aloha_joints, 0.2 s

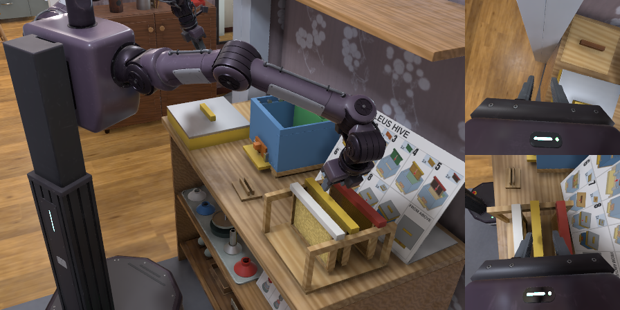R joints 11 110 -68 47 -56 84 -8, 192 -736 205, 35 40 -85, 83 -55 9, 40. L joints 114 17 -120 68 -56 16 127, 688 91 236, 38 -14 -92, -34 -94 0, 34. Torso joints 739. Base. Camera -763 -1086 900, 69 49 -53, 58 -82 1
[1.989, 0.297, -2.094, 1.190, -0.978, 0.287, 2.218, 0.31, 0.184, 1.928, -1.179, 0.820, -0.969, 1.466, -0.142, 0.37, 0.739, 0.000, 0.000, 0.000]

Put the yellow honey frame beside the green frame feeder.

[1.988, 0.298, -2.094, 1.191, -0.977, 0.287, 2.218, 0.31, 0.036, 1.929, -1.156, 0.781, -0.904, 1.482, -0.092, 0.37, 0.740, 0.000, 0.000, 0.000]
